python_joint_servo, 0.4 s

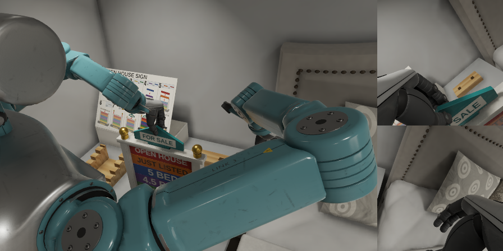R joints 121 44 -123 105 74 -69 89, 523 -251 1099, -11 5 -99, 90 -42 -12, 42, tips 15 18 124, 24 75 125, 6 76 125. L joints 101 26 -95 122 57 -100 111, 443 83 1112, 6 0 -100, -96 -29 -5, 3, tips 15 -37 124, 24 -55 126, 7 -56 125. Torso joints 390. Base. Camera -51 -478 1613, 63 55 -55, 63 -78 -6
right.servo_j([2.106, 0.760, -2.141, 1.835, 1.287, -1.209, 1.559])
right.gripper.move(0.042)
right.move_thumb(0.015, 0.018, 0.124)
right.move_index(0.024, 0.075, 0.125)
right.move_middle(0.006, 0.076, 0.125)
left.servo_j([1.768, 0.450, -1.658, 2.128, 0.998, -1.742, 1.941])
left.gripper.move(0.003)
left.move_thumb(0.015, -0.037, 0.124)
left.move_index(0.024, -0.055, 0.126)
left.move_middle(0.007, -0.056, 0.125)
torso.move(0.390)
base.move(0.000, 0.000, 0.000)

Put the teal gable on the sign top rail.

right.servo_j([2.106, 0.760, -2.141, 1.834, 1.287, -1.209, 1.559])
right.gripper.move(0.043)
right.move_middle(0.006, 0.075, 0.125)
left.servo_j([1.750, 0.449, -1.671, 2.128, 0.975, -1.735, 1.949])
left.gripper.move(0.001)
left.move_thumb(0.015, -0.036, 0.124)
left.move_index(0.024, -0.056, 0.126)
left.move_middle(0.007, -0.057, 0.125)
